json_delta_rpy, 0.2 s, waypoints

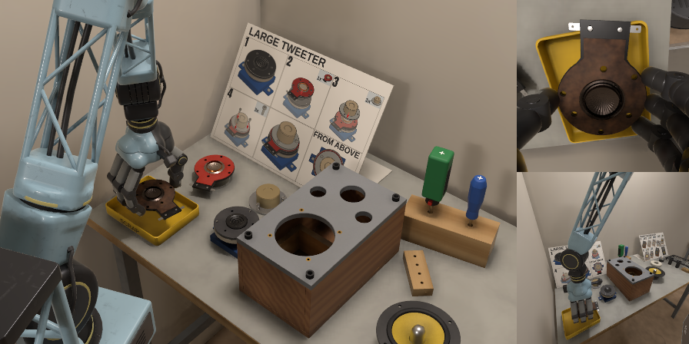R 542 73 83, 0 1 -100, -83 55 1, 89, tips 0 -58 176, 30 47 178, 0 55 178, -30 45 178. Camera -487 -548 1125, 72 26 -65, 33 -94 -2

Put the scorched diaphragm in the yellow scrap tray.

{"arm": {"position": {"x": -0.1, "y": 2.3, "z": -0.2}, "rotation": {"roll": 0.2, "pitch": -0.2, "yaw": 0.4}, "grip": 0.48, "thumb": {"thumb_x": 0.0, "thumb_y": 12.4, "thumb_z": -0.7}, "index": {"index_x": 0.0, "index_y": -7.1, "index_z": -0.5}, "middle": {"middle_x": 0.0, "middle_y": -9.7, "middle_z": -0.6}, "ring": {"ring_x": 0.0, "ring_y": -4.8, "ring_z": -0.5}}}
